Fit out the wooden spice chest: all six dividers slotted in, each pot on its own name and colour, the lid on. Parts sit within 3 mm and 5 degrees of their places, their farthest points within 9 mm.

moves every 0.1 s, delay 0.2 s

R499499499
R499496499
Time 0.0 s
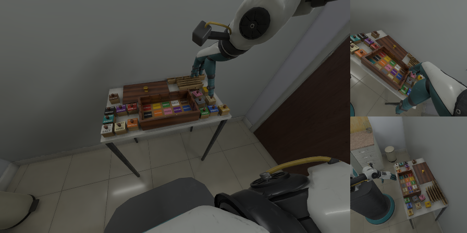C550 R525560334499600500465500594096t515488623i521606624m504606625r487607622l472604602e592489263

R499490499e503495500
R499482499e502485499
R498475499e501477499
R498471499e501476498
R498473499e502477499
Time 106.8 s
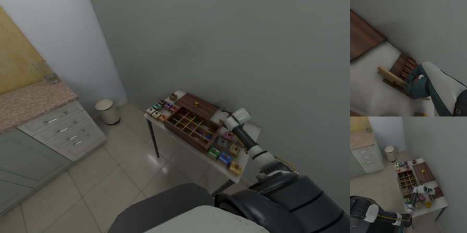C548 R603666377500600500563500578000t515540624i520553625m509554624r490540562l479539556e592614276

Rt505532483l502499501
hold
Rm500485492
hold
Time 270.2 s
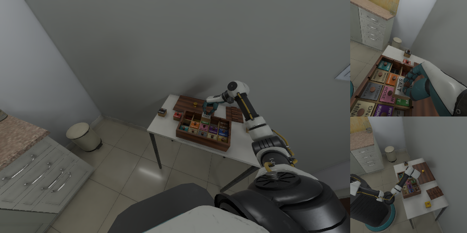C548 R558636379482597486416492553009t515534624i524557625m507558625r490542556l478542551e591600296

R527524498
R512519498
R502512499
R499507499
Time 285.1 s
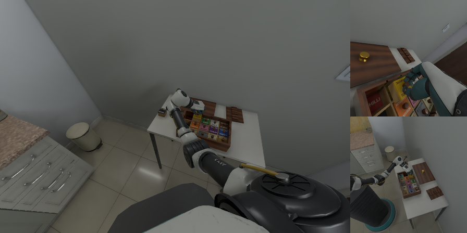C548 R540647389518598505595481527009t515534624i524559625m506558625r490542556l478542551e523616301

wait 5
R500497499
hold
hold
hold
hold
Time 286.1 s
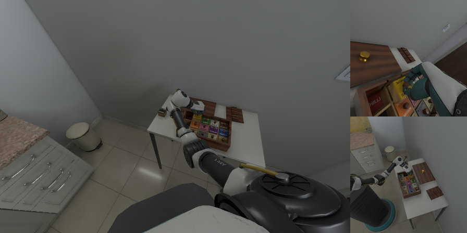C548 R540647389518598505595481527009t515534624i524559625m506558625r490542556l478542551e523616301

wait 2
R500499500
R501500501
R502501503500499501500
R502501503499499501500
R502501503499499501500
R501501501
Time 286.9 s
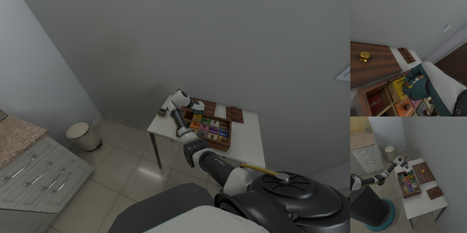C548 R541648390517598505595482527009t515534624i524559625m506558625r490542556l478542551e524615302

R500503500
R499503499
R499504498
R499504498
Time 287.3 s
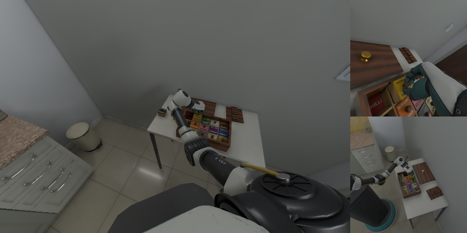C548 R541649391517599504594483528009t515534624i524559625m506558625r490542556l478542551e524614303

R500505498
R500504499
R500504499t500512496i499495499r500501500
R499504499
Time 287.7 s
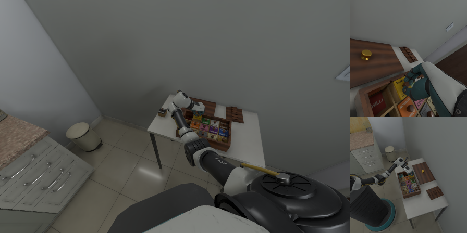C548 R541652391517599504594483528009t515534624i523559625m506558625r490542556l478542551e524615302

R499504499
R499504498
R499504498
R499505498
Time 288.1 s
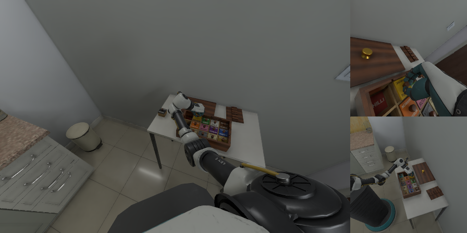C548 R541654391517599504594483528009t515535624i524560626m506558625r490543556l478542551e524615302

R499504499
R500504499
R500504499
R500504499
